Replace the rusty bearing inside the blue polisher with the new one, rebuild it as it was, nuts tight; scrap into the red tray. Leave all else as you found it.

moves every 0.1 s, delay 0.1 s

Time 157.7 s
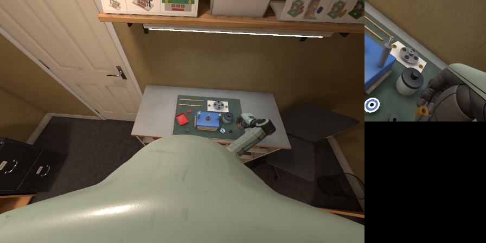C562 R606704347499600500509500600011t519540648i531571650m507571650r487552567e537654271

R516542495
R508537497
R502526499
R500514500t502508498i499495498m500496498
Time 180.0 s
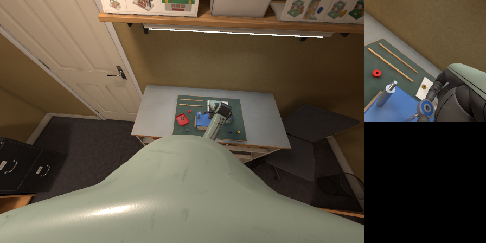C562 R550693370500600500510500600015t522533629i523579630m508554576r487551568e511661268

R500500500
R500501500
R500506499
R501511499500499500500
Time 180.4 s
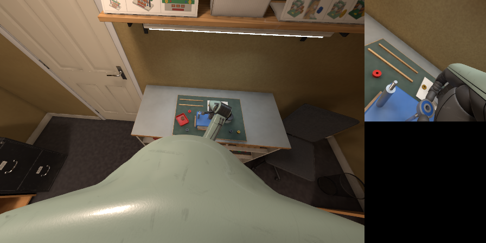C562 R550693370500600500510500600015t522533629i523579630m508554576r487551568e511661268

R501512499
R500510500
R500506500
hold
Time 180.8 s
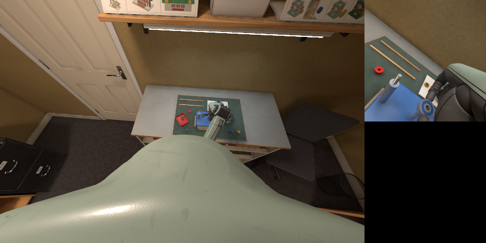C562 R550698370500600500509500600015t522533628i523579630m508554576r487551568e511662267

hold
R500506500500500502500
R500513500500500504500t501507497i501491497
R501518500500500505500
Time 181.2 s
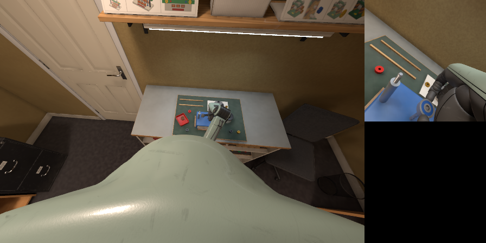C562 R551700370498600500509500600015t522533628i523579630m508554576r487551568e511662267

R501520500501500504500
R500517500t500506498i501492498
R499512500t500505498i501494498
R499507500t500502499i500498499
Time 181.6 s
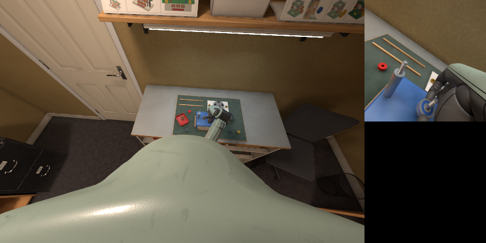C562 R550707370493600501509500600015t523533628i523579630m508554576r487551568e511662266

Rt500499500i500500499
R501496500
R501492500t500498500i500500499
R501490501
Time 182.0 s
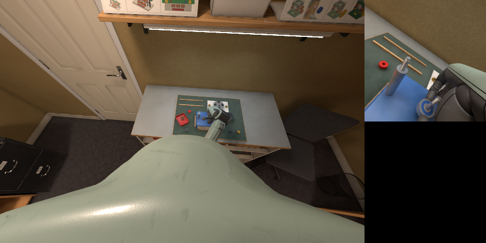C562 R550707369493600501509500600017t523531629i523581630m508554576r487551568e511662266

R500491500t500497500i499503500m500500501r500500501
R500494500t500497500i499504501m500499506r500498505
Rm500498509r500499506
Rm500498509r500499506
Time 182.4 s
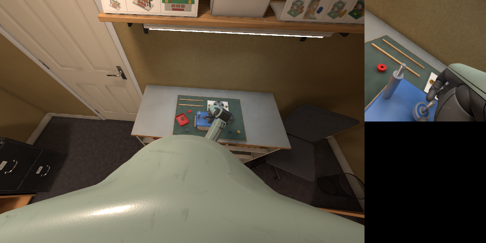C562 R551704370494600501509500600021t523528628i523584630m508553580r487550571e511662267

Rm500500507r500499506
Rt499502500i500498500m500501505r500498506
Rt500505500i501495500r500499504
R500501500t500508500i501492500
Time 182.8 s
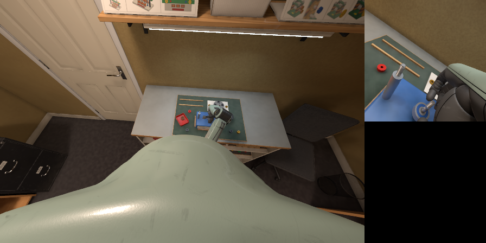C562 R551704370493600501509500600020t522529628i523583631m508553589r487548579e511662267

Rt500510500i501490500
R500501500t500508500i501495500
R500501500t500506500i501495500
R500502500t500494500i500499500
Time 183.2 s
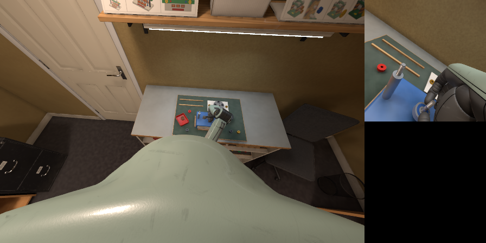C562 R551705370493600501509500600005t522539629i524574631m508553590r487548579e511662267

Rt500496499i500496499m500500498r500500499
R500501500t500498500i500498500m499500500r500500501
R500503500t500503500
R500506500t500504500m500500501r500500501
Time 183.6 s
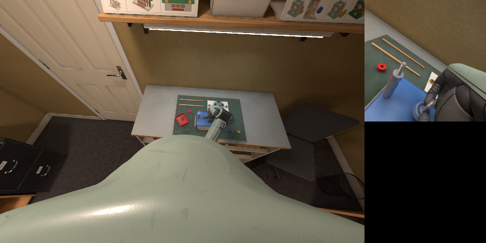C562 R551706370494600501509500600006t522537628i524571630m508553589r487548580e511662267

R499509499t500505500
R499512499t500501500i500498500m500500499r500500499
R499516498t500502499i500496499m500500496r500500496
R499519498t501503499i501495499
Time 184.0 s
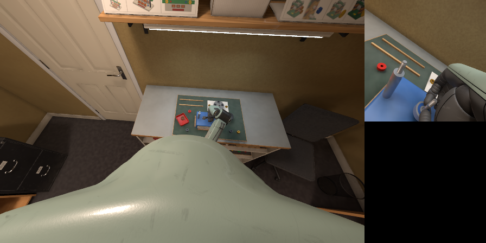C562 R551707371494600502509499600000t522542627i525569629m508553589r487548580e512662267

R499519498m500500496r500500496
R499518497i500497500m500500496r500500497
R498518497t501502501m500500496r500500497
R498518497m500500496r500500497
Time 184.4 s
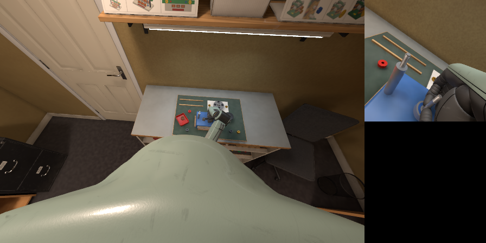C562 R551710371494600502509498600000t522543625i525566627m508553583r487548574e511662267

R498519496m500500496r500501497
R498520496
R498520496497500501500m500500497r500501497
hold
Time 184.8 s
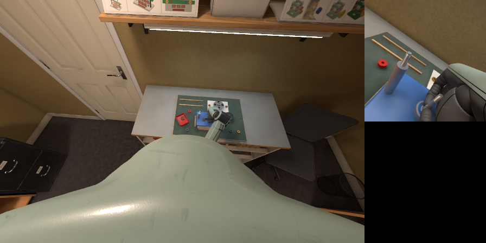C561 R551711371494600503509498600000t522543625i525566626m508553579r487549571e512662268

Rm500501498r500501497
R498520497498500500500
hold
Rr500501499
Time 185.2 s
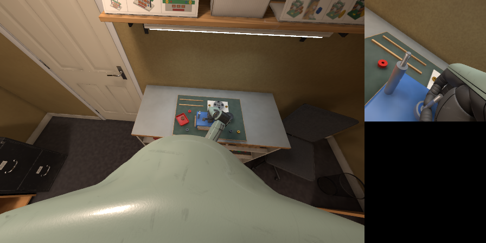C561 R551711371493600503509498600000t522543624i525566626m508554576r487550568e512662268

hold
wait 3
R498513497t500502501i500498501
R498505497497500499500t500501500i500499500
R498490497498500498500t500499500i500500499
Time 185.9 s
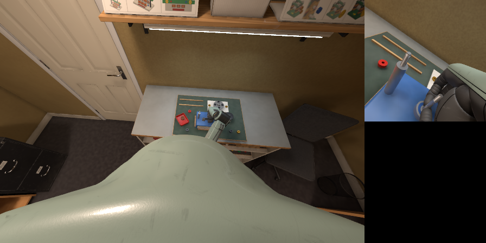C562 R551710370494600501509499600000t522543625i525566627m508554576r487551567e511662266

R498474497499500497500i500501500
R498464498500500496500t500498499
R498464498499500497500i500501500
R500473499499500498500t500497500i500501499
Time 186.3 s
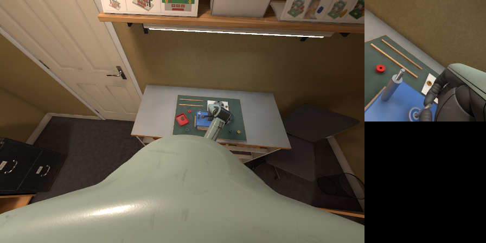C562 R550697369499600500509500600001t522541624i525570628m508554576r487551567e511662267

R501483501t500499500i500500498
R500492501t500498502i499504501m500499505r500498505
Rt500498503i499505503m500500507r500497507
Rt500497503i499505503m500500507r500498509
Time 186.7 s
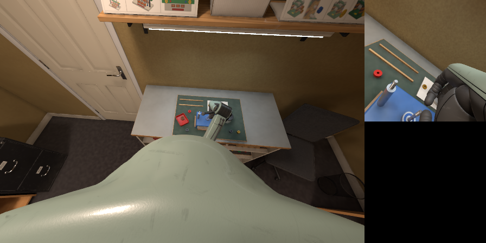C562 R550692369499600500509500600004t522539626i524573628m508553581r487549571e511661268

Rt500498502i499503502m500500507r500499507
Rt500498502m500499505
Rt500496506i499505507m500499508r500500502
Rt500483517i500520518m499505528
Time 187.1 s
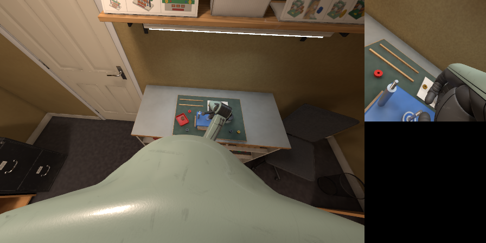C562 R550693369499600500509500600009t522536630i523577632m508552589r487548578e511661268

Rt500467520i503536519m498532552r500500501
Rt499462513i506539510m498560552r500500501
Rt499470503i507527501m499564531
Rt498484499i505512498m503539508
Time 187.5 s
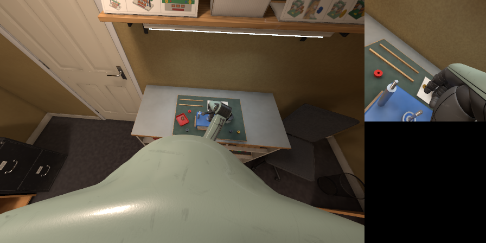C562 R550693369499600500509500600100t521495649i528622650m506607650r487548579e511661268

Rt498492498m503518500
hold
R500499500t499502501i500498501m500497500
R501491500t500506501i500494501m500492500
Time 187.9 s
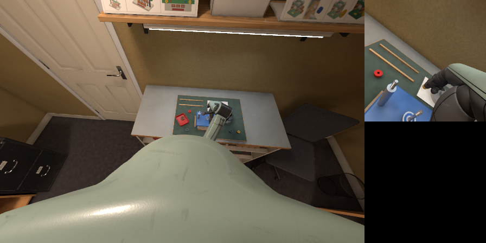C562 R550692369499600500509500600115t519488648i531624649m508624650r487548579e511661268

R502480500500500499500t500509501i500491501m500489500
R505467498t500511501i500491500m500489500
R510460496t500508500i500491499m500489500
R518464493t500506499i500491500m500489500
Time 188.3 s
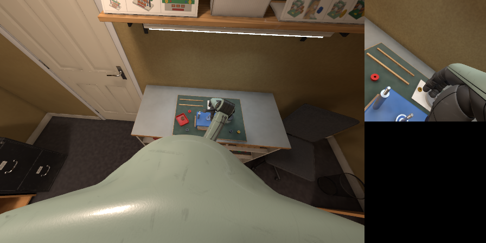C562 R553679368501600500509500600090t519501650i530612650m508609650r487548579e514660272

R526476490t500504498i500490500m500490500
R536492487t500506499i500490500m500490500
R543507485t500508500i500490500m500489500
R545517483t500510500i500490500m500489500
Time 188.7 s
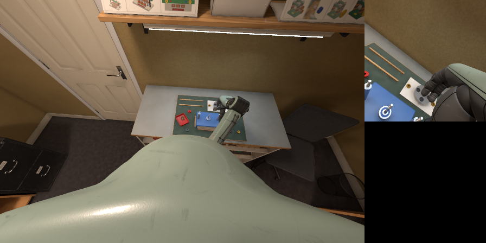C562 R567675362500600500509500600070t519508649i530599650m508596650r487548579e521658274

R545522483t500511500i500489500m500489500
R546524483t500511500i500489500m500489500
R546525483t500511500i500489500m500495500
R545526483t500510500i500494500m500495500
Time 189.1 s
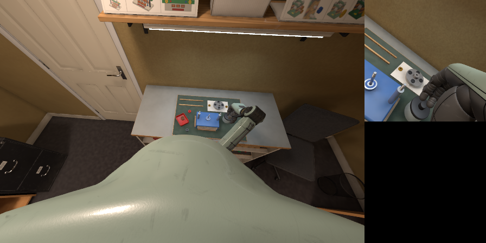C562 R588685355499600500509500600043t519521649i530585650m508582650r487548579e529657272

R544528484t500510500i500495500
R540532485t500501500
R535537486t500504499i500495499m500496499r500500498
R527541489t500502500i500499500m500499500r500500501
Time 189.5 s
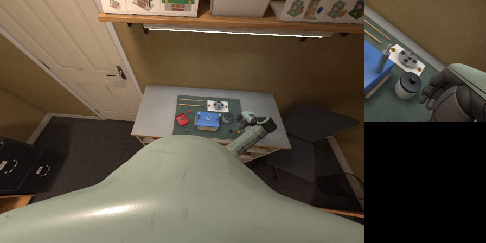C562 R605700348499600500509500600032t519528649i530579650m508579650r487548579e537654271

R518542494t500501500r500500501
R509535497t500504500i500499500m500499500r500501500
R503523499t500502500i500501500m500501500r500501500
R500511500t500502500r500500501
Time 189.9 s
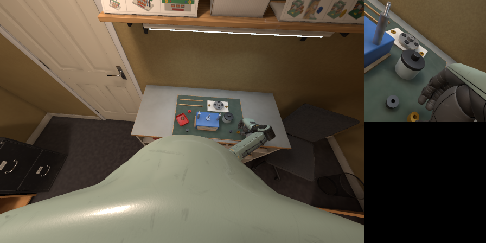C562 R611715346499600500509500600027t520532648i530579650m508578650r487549579e540652271

Ri500501500r500499501
hold
hold
R500507500
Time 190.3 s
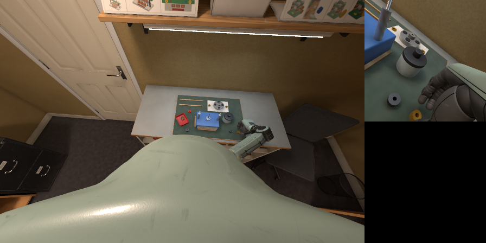C562 R611715346500600500509500600028t520532649i530580650m508579650r487548580e540653271

R499515500t500501500i500498500m500498500
R499515500t500505500i500495500m500495500
R500511500i500495500m500495500
R500506500t500504500i500495500m500495500
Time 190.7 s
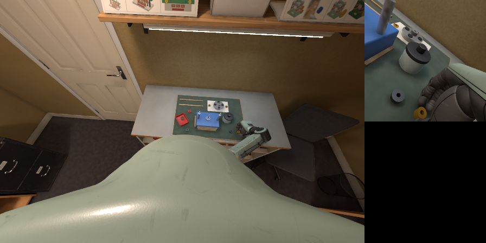C562 R611721346500600500509500600020t520536649i530576650m508575650r487548580e540652271

R500502500t500504500i500495500m500495500
Rt500504500
Rt500499500i500499500m500499500
Rt500505499i500497499m500498499r500500499
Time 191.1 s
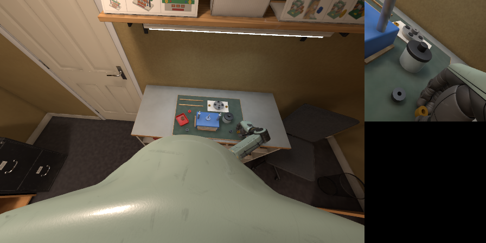C562 R611722346500600500509500600015t520538649i531572650m508572650r487548580e540652271

Rt501511497i499495498m500495498r500500496
R500499500t501515495i499493497m500494496
R500491500m499494497r500500496
R499480500t502514496i499492498m499493498r500500497
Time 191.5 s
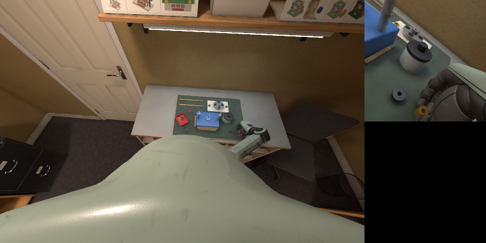C562 R611720346500600500509500600011t519541648i531571650m508571649r487548576e540653271

R497466501r500500497
R493456503i498491498m500493498r500500497
R487451505i498491497r500501497
R480452507m500494497r500501497
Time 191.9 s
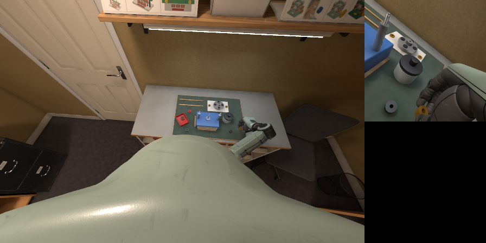C562 R608703347501600500509500600010t520540648i531571650m508569650r487549572e537654271

R471457511
R464463514r500501497
R457471516
R453477518
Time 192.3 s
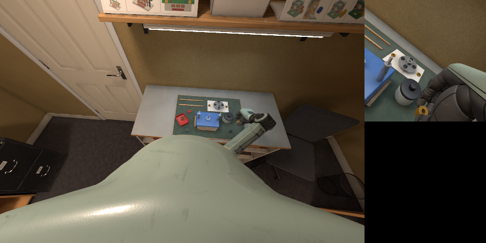C562 R593686353501600500510500600010t520540648i531571650m508569649r487550568e530656272

R452482518r500502499
R452483518
R451483518
R452485518
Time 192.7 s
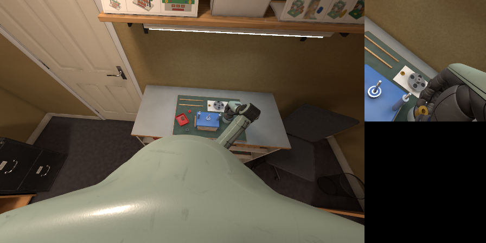C562 R571678361501600500510500600010t520540648i531571650m508569649r487552567e522658273

R453492517
R456501516
R466514513
R476525509
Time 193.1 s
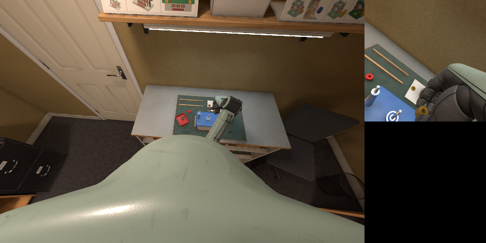C562 R553679368501600500509500600010t520540648i531571650m508569649r487552567e515660272

R488526505
R496521502
R499511500
hold
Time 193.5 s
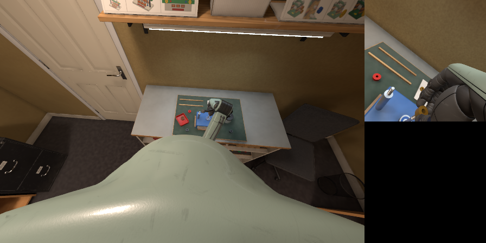C562 R549688369500600500509500600010t520540648i531571650m508569649r487552567e512661269

R500500500
hold
R500501500
R501505500
R501510499
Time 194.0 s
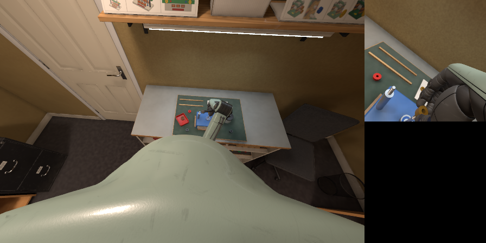C562 R549688369500600500509500600010t520540648i531571650m508569649r487552567e512661269

R500511499
R500509500
R500505500
hold
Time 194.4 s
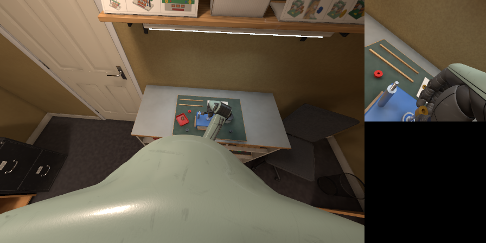C562 R550692369500600500509500600010t520540648i531571650m508569649r487552567e511662268

hold
hold
R500507500
R500514500
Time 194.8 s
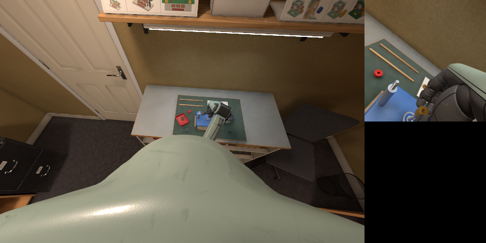C562 R550694369500600500509500600010t520540648i531571650m508569649r487552567e511662267

R500519500
R500520500
R500517500
R500512500t502511497i498493498m500497499
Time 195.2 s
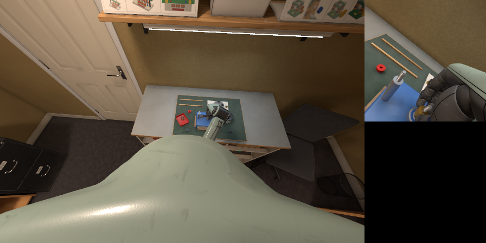C562 R550702369500600500509500600010t520540648i531571650m508569649r487552567e510662266

R500507500t501504499i499498499m500499499
R500503500t500499500i500501500m500501500
hold
Rt500499500m500501500
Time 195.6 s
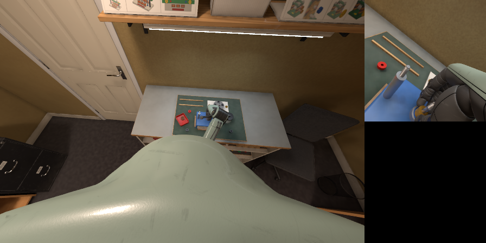C562 R550704369500600500509500600014t520538648i531572650m508570650r487552567e510662265

Rt500499500i500501500
Rt500497500i500503500m500503500
Rt500494500i500507500m500508500r500499503
Rt500495500r500499506
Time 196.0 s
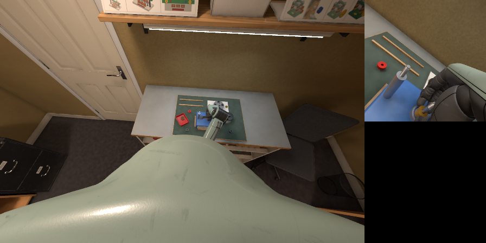C562 R550704369500600500509500600021t520535649i531576650m508574650r487552568e510662265

Rt500498500i500503500r500499506
R500499500t500501500m500501500r500499506
R500493500t500498500i500503500m500503500r500498505
R500484500t500494500i500507500m500507500r500498505
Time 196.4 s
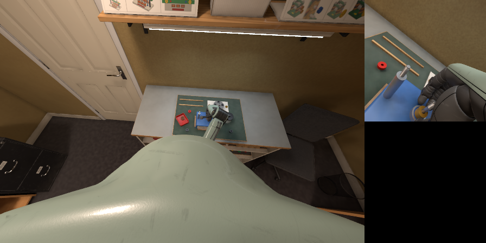C562 R550703369500600500509500600027t520533649i531579650m508579650r487550576e510662265

R500471500t500490500i500510500m500510500
R500460500t500489500i500510500m500511500
R502457503t500489500i500510500m500511500
R505460507t500489500i500511500m500510500
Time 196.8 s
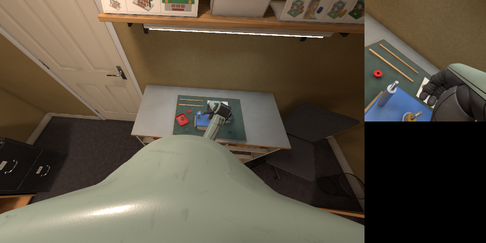C562 R550687369501600500509500600053t519521649i531592650m508593650r487548579e512661269

R510471515t500489500i500511500m500510500
R516484523t500489500i500511500m500511500
R521500530t500489500i500511499m500511500
R525512535t500489500i500511499m500511500
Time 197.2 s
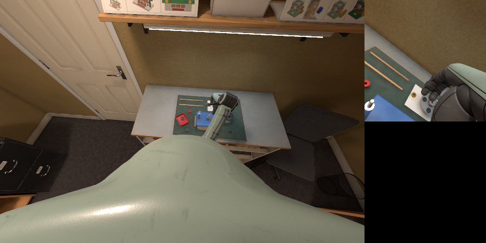C562 R557680379500600500509500600081t519507649i531606650m508607650r487548579e519657281

R526519536501500500500t500489500i500510500m500510500
R526522535t500493500
R524524533
R523525532
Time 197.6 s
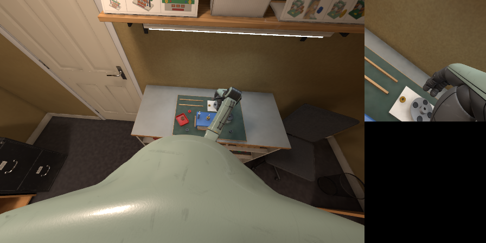C562 R568689394499600499509501600101t519496649i531617650m508616650r487548579e526649292

R521526529502500499500
R518527525
R515529521
R512530517
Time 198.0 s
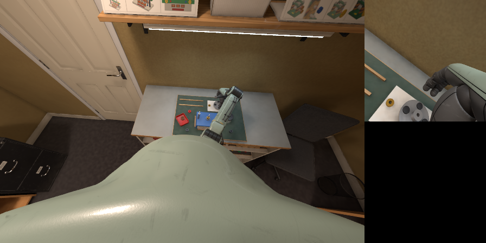C562 R576701405499600500509500600101t519496649i531617650m508616650r487548579e533641302

R509531513
R505527507
R502520503
R500511500
